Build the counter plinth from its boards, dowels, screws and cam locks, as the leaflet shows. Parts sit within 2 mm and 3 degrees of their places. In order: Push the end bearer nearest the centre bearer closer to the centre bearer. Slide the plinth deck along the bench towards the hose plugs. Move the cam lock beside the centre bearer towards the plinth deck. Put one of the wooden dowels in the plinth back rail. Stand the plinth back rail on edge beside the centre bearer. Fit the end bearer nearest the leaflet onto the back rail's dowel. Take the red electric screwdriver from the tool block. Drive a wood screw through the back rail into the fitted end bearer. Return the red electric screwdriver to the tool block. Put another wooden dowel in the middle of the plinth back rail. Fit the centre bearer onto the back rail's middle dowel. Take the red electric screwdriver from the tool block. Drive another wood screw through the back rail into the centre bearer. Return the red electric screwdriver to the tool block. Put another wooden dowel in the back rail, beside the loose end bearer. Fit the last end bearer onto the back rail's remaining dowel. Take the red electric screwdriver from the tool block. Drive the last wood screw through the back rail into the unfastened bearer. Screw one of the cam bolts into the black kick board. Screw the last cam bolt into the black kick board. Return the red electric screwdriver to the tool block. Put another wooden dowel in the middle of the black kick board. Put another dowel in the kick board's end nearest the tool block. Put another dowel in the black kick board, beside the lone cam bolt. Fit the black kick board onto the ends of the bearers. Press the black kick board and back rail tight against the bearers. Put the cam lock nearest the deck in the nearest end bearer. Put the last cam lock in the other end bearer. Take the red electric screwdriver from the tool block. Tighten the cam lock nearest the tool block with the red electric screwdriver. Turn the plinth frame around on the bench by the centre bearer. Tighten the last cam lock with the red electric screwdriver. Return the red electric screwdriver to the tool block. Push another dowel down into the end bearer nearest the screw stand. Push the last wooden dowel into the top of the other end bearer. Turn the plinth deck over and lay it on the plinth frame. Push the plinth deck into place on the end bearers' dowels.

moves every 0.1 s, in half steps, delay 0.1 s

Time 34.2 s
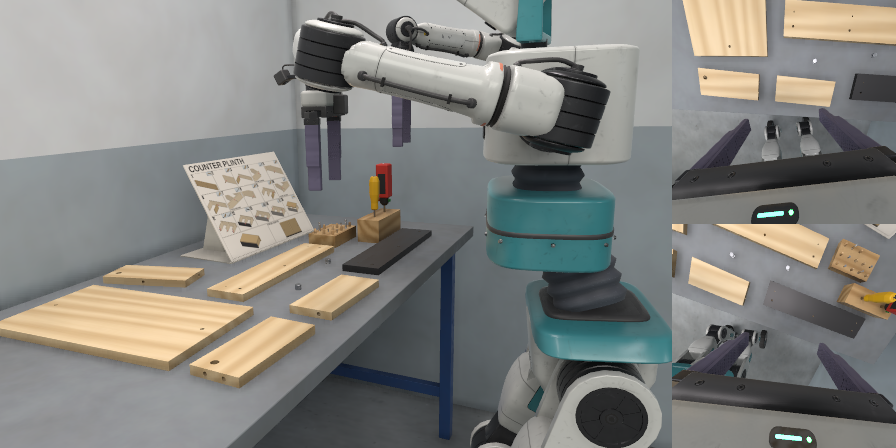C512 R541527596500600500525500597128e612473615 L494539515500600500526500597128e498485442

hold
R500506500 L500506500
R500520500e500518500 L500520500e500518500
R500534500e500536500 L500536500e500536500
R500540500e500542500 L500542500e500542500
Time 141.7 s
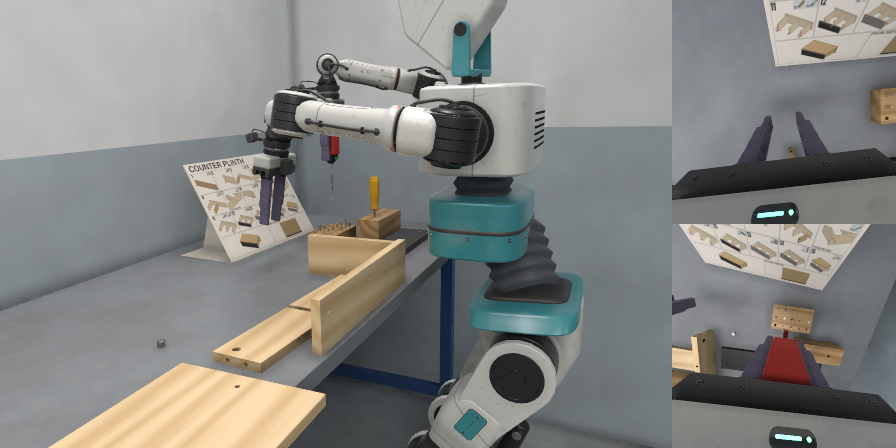C512 R495542659500600500544500590042e568492659 L451575600480598509544501590043e480506521

L423498539517498531500
L425498538515500533500
L423498536515500533500
L425496538517500531500
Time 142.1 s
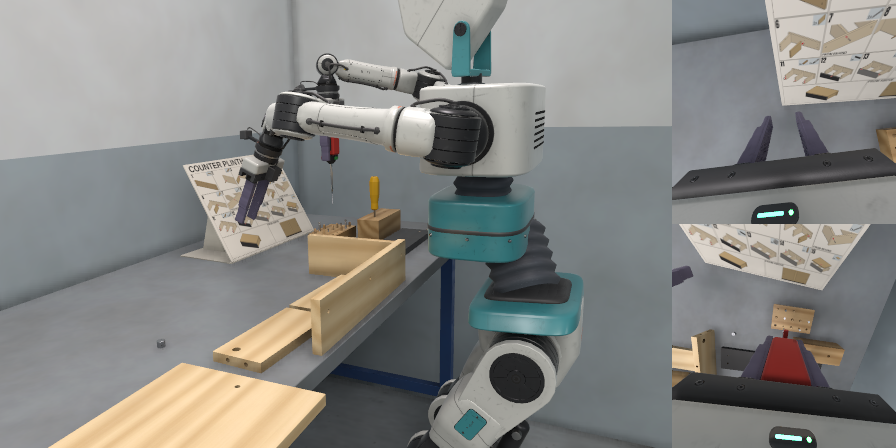C512 R495542659500600500544500590042e568492659 L434574609457588519543501590043e481507523

L425496538517500531500
L431496535514500528500
L457496522508500517500
L486500508504500507500
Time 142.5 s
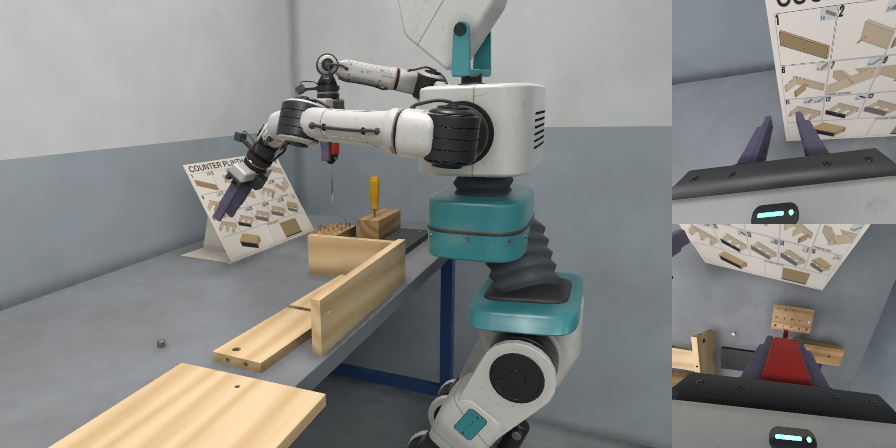C512 R495542659500600500544500590042e568492659 L420573615442577527543501590043e483510527

hold
hold
hold
hold
L500498497
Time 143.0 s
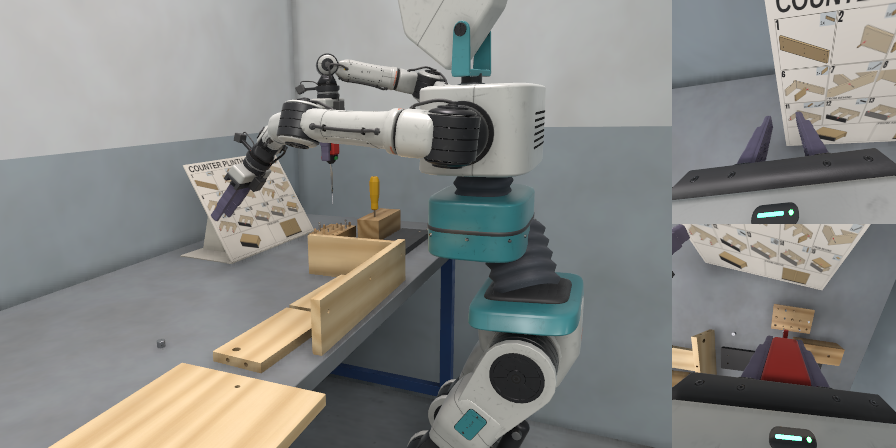C512 R495542659500600500544500590042e568492659 L420574616441576527543501590043e483511527

hold
hold
hold
B497500500
B490500500
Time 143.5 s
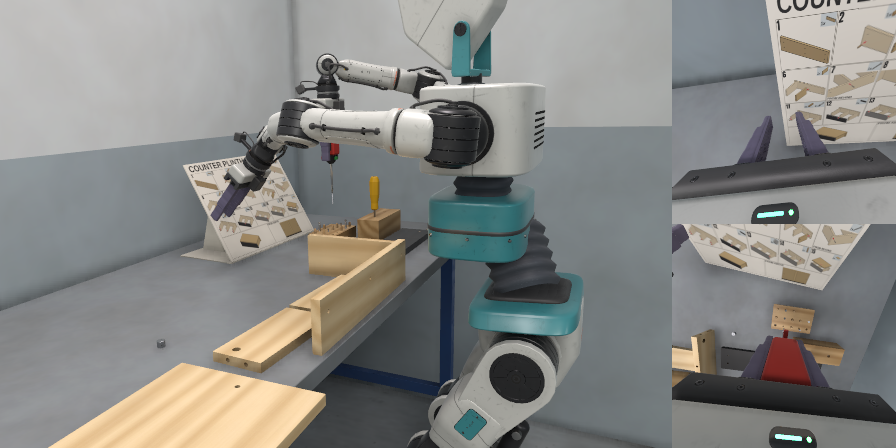C512 R495542659500600500544500590042e568492659 L420573615441576527543501590043e483510526

B481500500
B471500500
B462500500
B454500500
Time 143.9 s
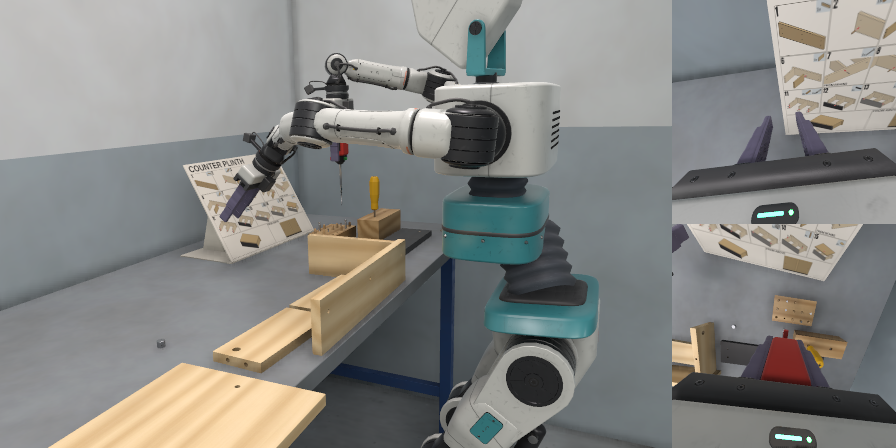C512 R503542654500600500544500590042e575492655 L429574611441576527543501590043e490510523

B448500500
B442500500
B437500499
B434500499
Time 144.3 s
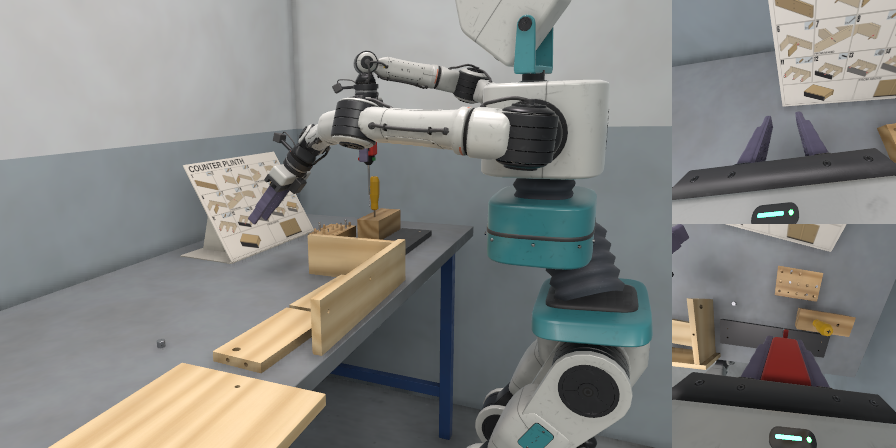C512 R525542644500600500544500590042e595492645 L450574601441576527543501590043e510510513

B433500500
B433500500
B435500500
B438500500
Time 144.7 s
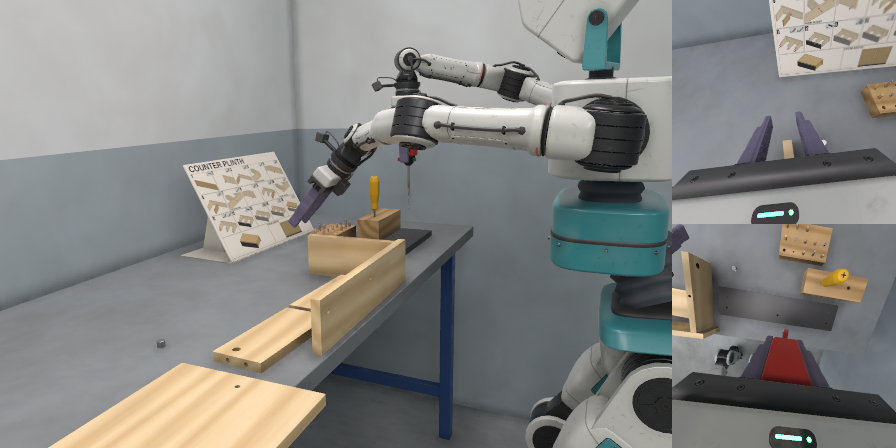C512 R552542631500600500544500590042e622492632 L477573588441576528543501590043e536510500

B442500500
B448500500
B455500500
B462500500
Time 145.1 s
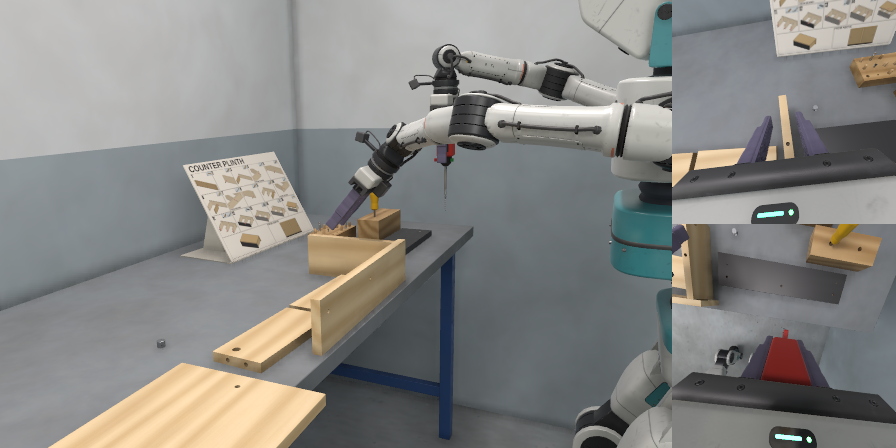C512 R577542619500600500544500590042e650492619 L502573576441576528543501590043e564510486

B471500499
L500502500 B480500499
B490500500
hold
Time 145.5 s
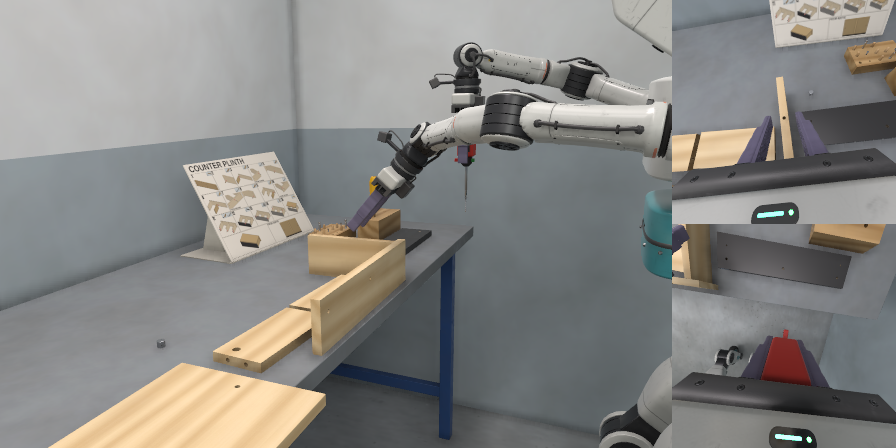C512 R585542615500600500544500590042e658492615 L510573572441576528543501590043e572510483

hold
hold
hold
R497502494499500501500
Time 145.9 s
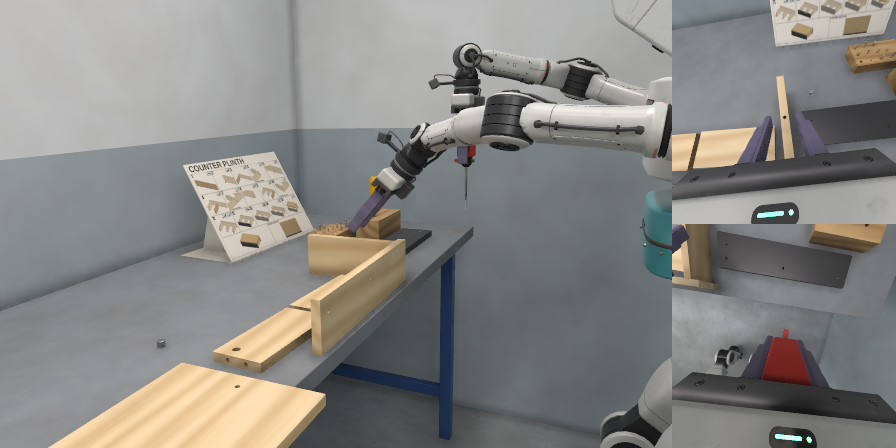C512 R585542615500600500544500590042e658492615 L510573572441576527543501590043e572510482

R473524470491502514500
R449546446484504527500
R441552435480506531500
R444548432477506531500
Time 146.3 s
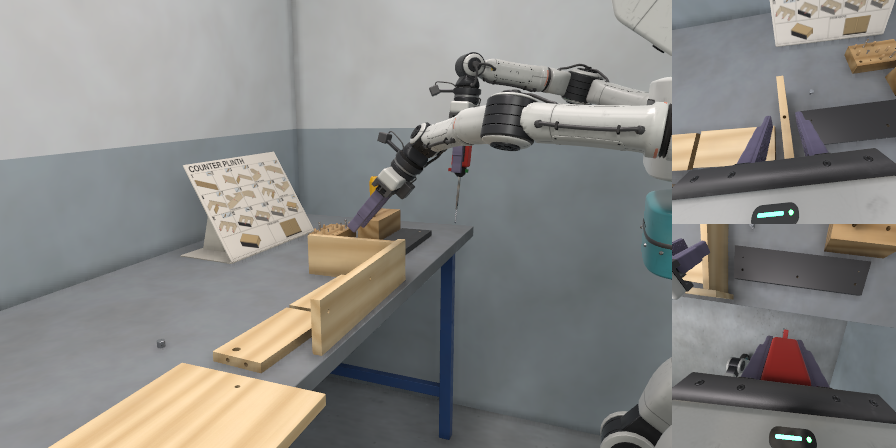C512 R576550605484598491546516588042e660498618 L510573572441576528543501590043e572510482

R449544429476506530500
R455540429473508527500
R459534431472510525500e518536513
R462530431470510524500e516532510
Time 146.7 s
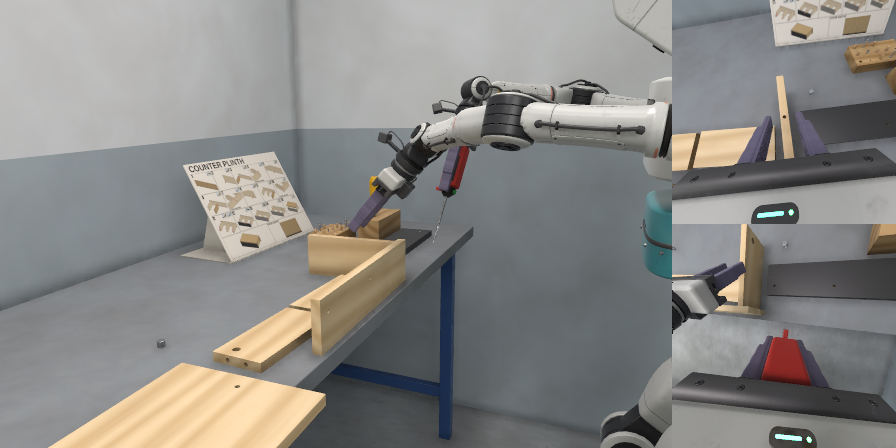C512 R566560589464590474545541579042e664507621 L510573572441576528543501590043e572510482

R468526433470510521500
R472524435469510520500
R475520438467512518500
R478516438466514517500
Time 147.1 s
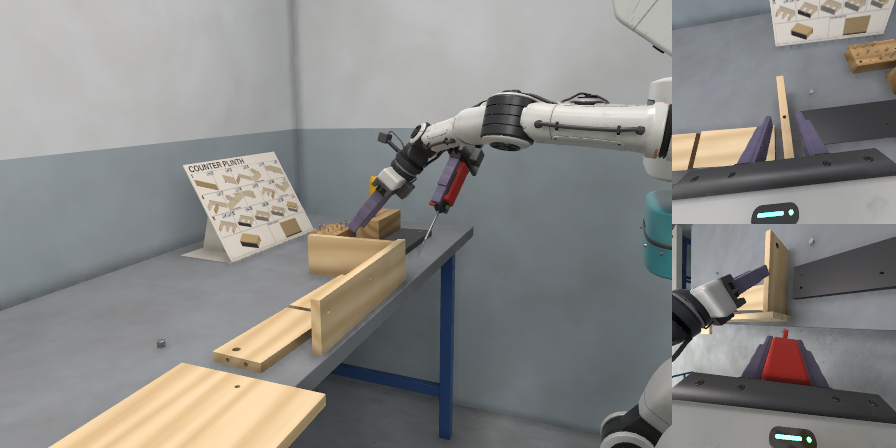C512 R560566575449575458543564563042e667515623 L510573572441576528543501590043e572510482

R480512441467514515500
R483510446467512515500
R486508449467514513500
R487508450466514511500
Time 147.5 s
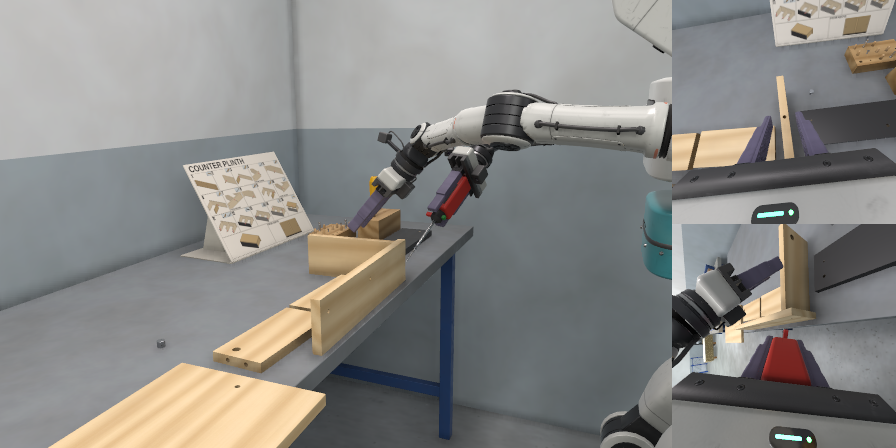C512 R556568563437557447541582540042e669524623 L510573572441576528543501590043e572510482

R490506453467514510500
R492504458466514508500
R493502459466514508500
R493502462466516508500
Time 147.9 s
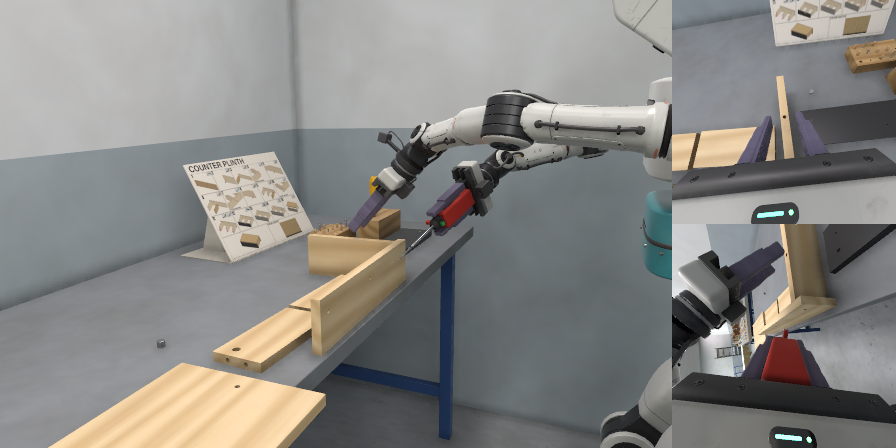C512 R554570554429540443538591516042e670530622 L510573572441576528543501590043e572510482

R494502466467516507500
R497502472467516504500
R500500475467516504500
R499500476467516504500
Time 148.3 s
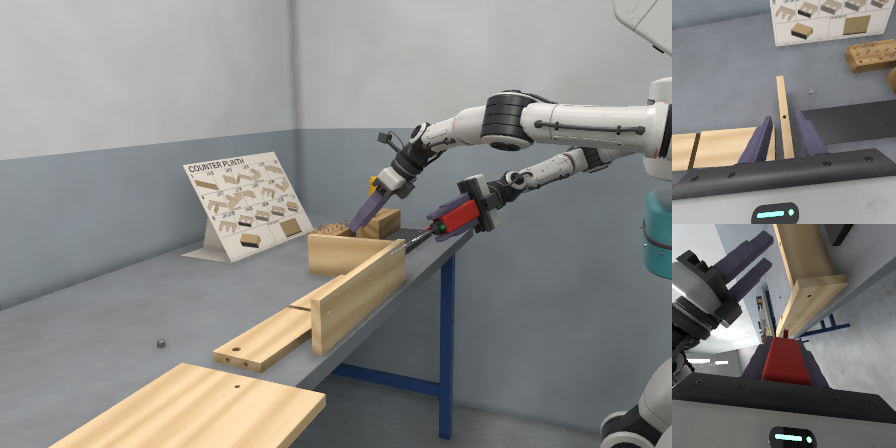C512 R553570547420522444534593488042e672540620 L510573572441576528543501590043e572510482

R500502477467516504500
R501502479467518504500
R503502483469518503500e514558472
R503504486467518501500e516558468
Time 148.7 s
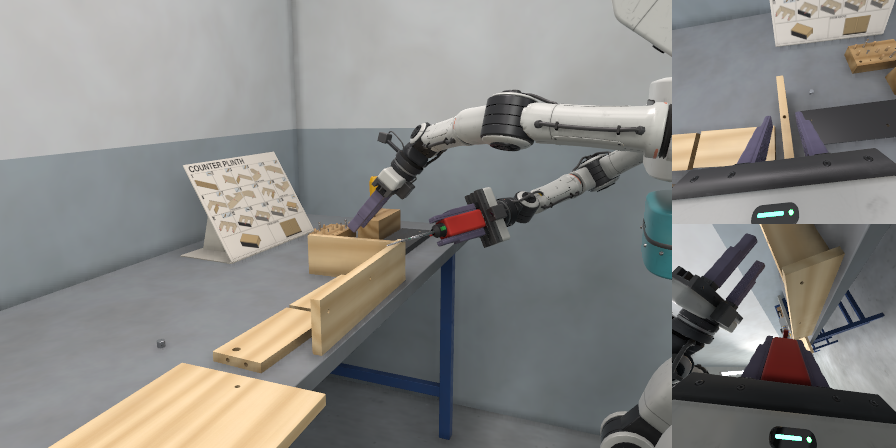C512 R553571542413506452528588461042e674552616 L510573572441576528543501590043e572510482

R504504490467518501500e514554466
R504504490467518501500e511550466
R506508492467520501500e510546465
R507508493470520501500
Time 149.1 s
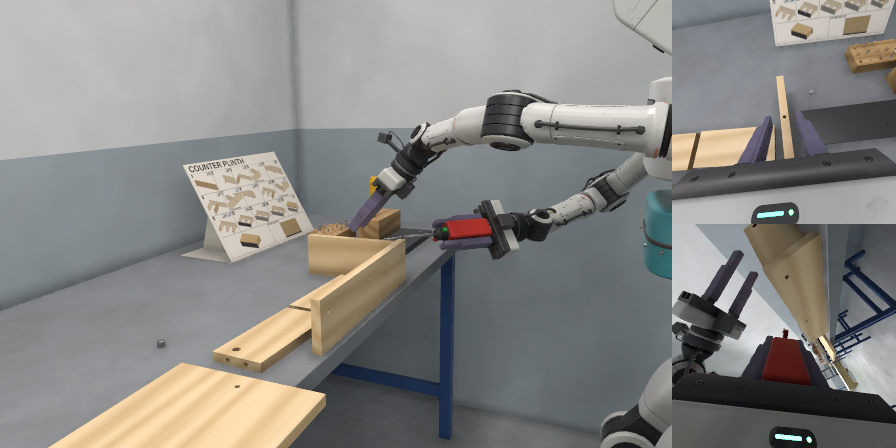C512 R554572540407495465520575436042e677564608 L510574572441576528543501590043e572510482

R510508496469520500500
R510510499469522500500
R510510499469522500500
R513512499470522498500
